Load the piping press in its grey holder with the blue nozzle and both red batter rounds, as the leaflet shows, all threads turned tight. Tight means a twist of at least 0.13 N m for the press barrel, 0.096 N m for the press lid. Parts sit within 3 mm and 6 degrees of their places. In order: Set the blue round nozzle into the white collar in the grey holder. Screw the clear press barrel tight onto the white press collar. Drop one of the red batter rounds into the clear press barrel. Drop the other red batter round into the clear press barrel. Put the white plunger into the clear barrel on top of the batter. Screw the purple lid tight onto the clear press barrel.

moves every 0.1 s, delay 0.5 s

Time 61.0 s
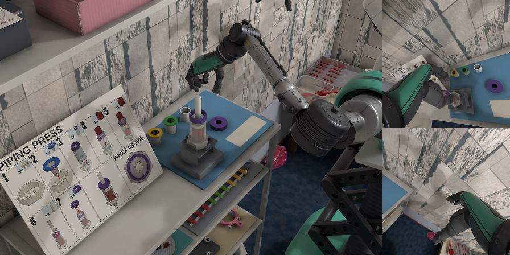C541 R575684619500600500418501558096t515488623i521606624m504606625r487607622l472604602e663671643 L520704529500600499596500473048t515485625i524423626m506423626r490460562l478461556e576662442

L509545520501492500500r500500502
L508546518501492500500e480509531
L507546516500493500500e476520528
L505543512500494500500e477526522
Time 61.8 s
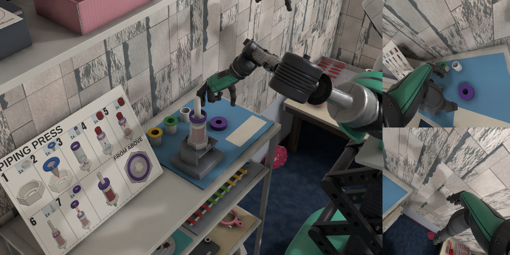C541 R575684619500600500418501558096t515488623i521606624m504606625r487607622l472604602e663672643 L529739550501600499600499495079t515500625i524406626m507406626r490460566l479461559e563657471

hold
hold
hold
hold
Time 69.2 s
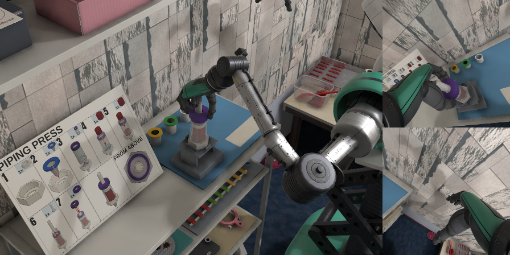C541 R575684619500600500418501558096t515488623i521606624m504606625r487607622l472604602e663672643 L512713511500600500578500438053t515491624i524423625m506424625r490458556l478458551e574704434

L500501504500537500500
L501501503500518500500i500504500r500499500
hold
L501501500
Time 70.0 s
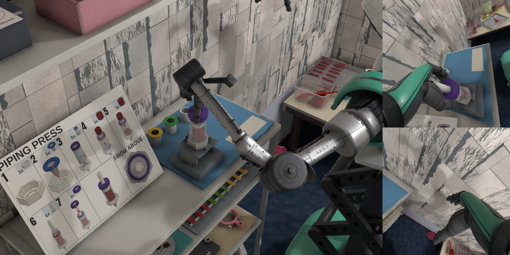C541 R574684619500600500418501558096t515488623i521606624m504606625r487607622l472604602e663672643 L512713511499600500492500400053t515492624i524424625m506425625r490457556l478458551e563710447

hold
L500501500500499500500t501488500i499503500m500505499
L500501500500498500500t500496500i500501500m500502500
L500501500500492500500t500501500i500499500m500499500
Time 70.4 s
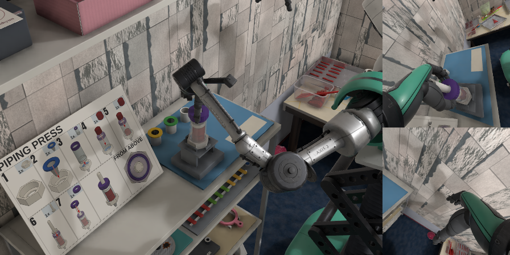C541 R575684619500600500418501558096t515488623i521606624m504606625r487607622l472604602e663672643 L512713511500600500491500400053t515492624i524424625m506425625r490457556l478458551e563710448

L500501500500485499500t500501500m500499500
L499501499500477499500t500501500i500497500m500498500
L499500498500472500500t501501500i500497500m500497500
L500499498501470500500t501504500i500492500m500493500r500501501l500501501
L501499499501467500500t501506500i500490500m500489500r500500503l500500503e518485479
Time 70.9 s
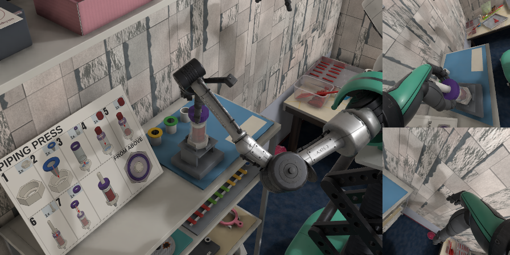C541 R575684619500600500418501558096t515488623i521606624m504606625r487607622l472604602e663672643 L512713511500600500496500400055t514494624i524424626m506425625r490457556l478458551e564709446

L501499500500460500500t500503500r500501504l500501504e511502489
L499500500500454500500t500498500r500503505l501503504
L499501499499448500500t500495500r500502506l501502505
L499497498499444500500
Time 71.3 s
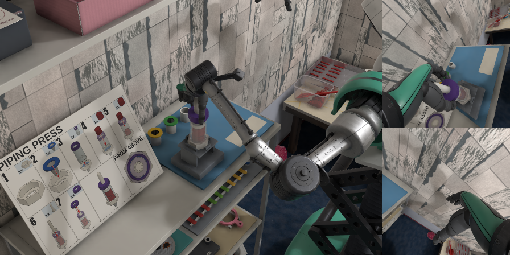C541 R575684619500600499418501558096t515488623i521606624m504606625r487607622l472604602e663672643 L512713511500600500533500406062t515496624i524420626m507420625r490457556l478458551e571703437

L500498498500443500500r500499503e509414501
L501498498500443500500r500500502l501500502
L501500500500443500500
L499499500500443500500
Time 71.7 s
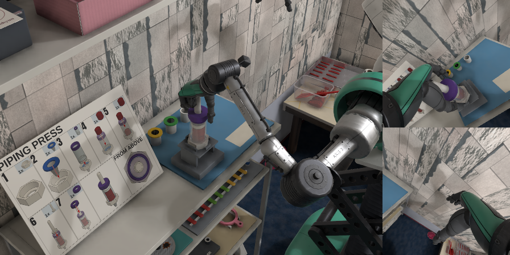C541 R575684619500600500418501558096t515488623i521606624m504606625r487607622l472604602e663672643 L512713511500600500583500445071t515497624i524412625m507412625r490460562l478461556e574701433

L498499500500443500500
L499499500500443500500
L500498499500443500500
L500498499500443500500
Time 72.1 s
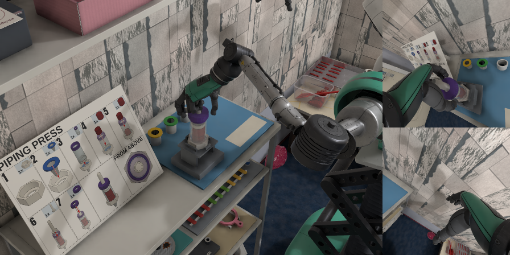C541 R575684619500600500418500558096t515488623i521606624m504606625r487607622l472604602e663672643 L512713510500600500597500524069t515495624i524412625m507412625r490460566l479461560e576665440

L499499499500443499500
L499499499500445499500
L500499498500464499500
L500499498500486500500
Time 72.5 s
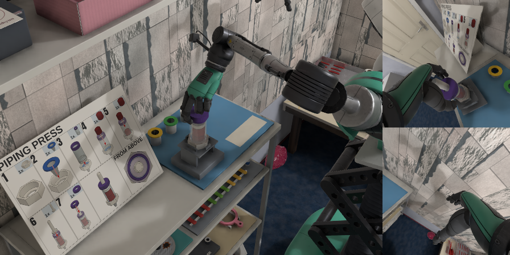C541 R575684619500600500418501558096t515488623i521606624m504606625r487607622l472604602e663672643 L512713511500600500547500588069t515495624i524412625m507412625r490460566l479461560e571651463

hold
hold
hold
hold
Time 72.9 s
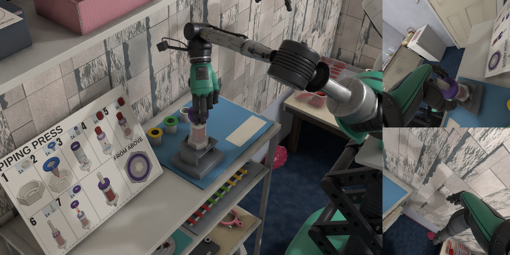C541 R575684619500600500418501558096t515488623i521606624m504606625r487607622l472604602e663672643 L512713511500600500477500597069t515495624i524412625m507412625r490460566l479461560e565652477

Lt500497500i500502500m500502500
L500499500500502500500t500491500i500507500m500508500
L500499501500508500500t500487500i500512500m500512500
L500499501500517500500t500498500i500501500m500501500
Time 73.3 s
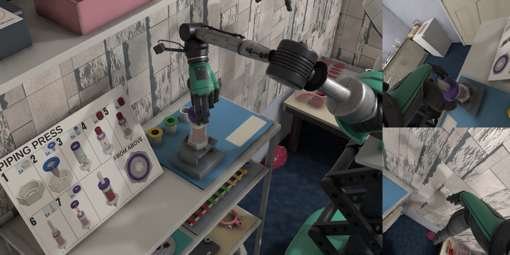C541 R575684619500600500418501558096t515488623i521606624m504606625r487607622l472604602e663672643 L512713511500600500475500597069t515495624i524412625m507412625r490460566l479461560e565652477

L501500500500533500500t500496500i499500500m500501500r500500499l500500499
L501500500500548500500t500491500i499501500m500503499r500500497l500500497
L501500499501555501500t500489499i500504500m500505499
L501500499501557501500t500488499i500506500m500507499r500500497l501500497
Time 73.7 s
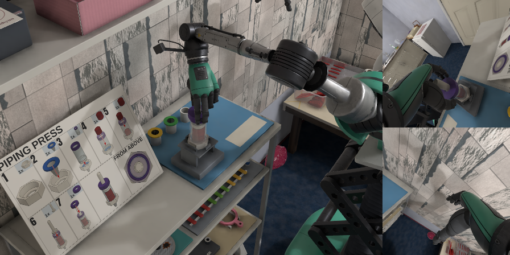C541 R575684619500600500418501558096t515488623i521606624m504606625r487607622l472604602e663672643 L512713511500600500480500598055t515488624i524419626m506418625r490460566l479461560e565651477

L501500500500557501500i500506499r500500497l501499497
L501501500500557501500m500508499
L501501500500557500500m500507499r500500497l500500498
L501501499500556500500l500500498
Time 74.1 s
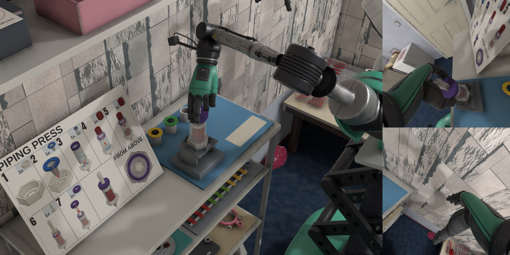C541 R575684619500600499418501558096t515488623i521606624m504606625r487607622l472604602e663672643 L512713511500600500541500591054t516487624i523418626m506417625r490460563l479461557e570650464

L500501499501554500500r500499497l500500498
L500501501501553500500
L500502502500554501500r500499498l500499498e491591499
L501502502500556501500
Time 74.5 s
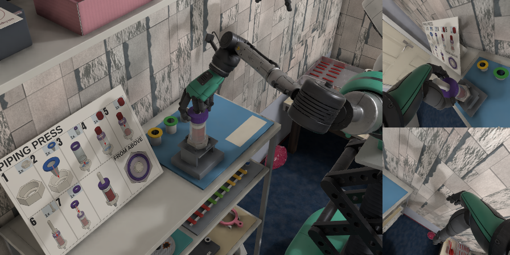C541 R575684619500600499418501558096t515488623i521606624m504606625r487607622l472604602e663672643 L512713511500600500595500531053t516486625i524419625m506418625r490460560l479460554e576663442

L500502499500548500500
L500501500500537500500r500499499l500499499
L501502500500531500500e497492502
L500502501500530500500e493495506
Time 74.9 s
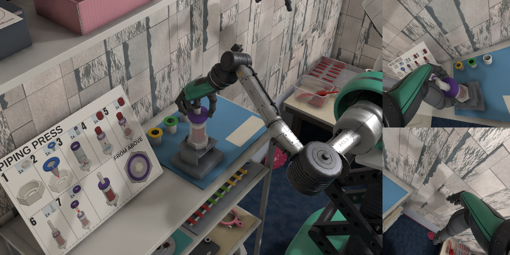C541 R575684619500600500418501558096t515488623i521606624m504606625r487607622l472604602e663672643 L512713511500600500589500454053t516487625i524419625m506418625r490459557l479460552e574699433

L500502501500533500500
L500502501500538500500
L500501502500537500500
L501501502500523499500
